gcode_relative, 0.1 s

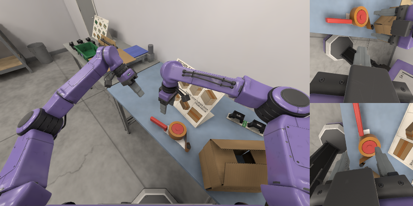R 507 -63 234, 0 0 -100, 79 -61 0, 60. L 536 69 300, -26 -59 -76, -57 -55 62, 0. Base. Head 0 49. Camera 129 0 694, 66 0 -75, 0 -100 0

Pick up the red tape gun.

T1 G91 G1 X0.0 Y1.1 Z-21.6
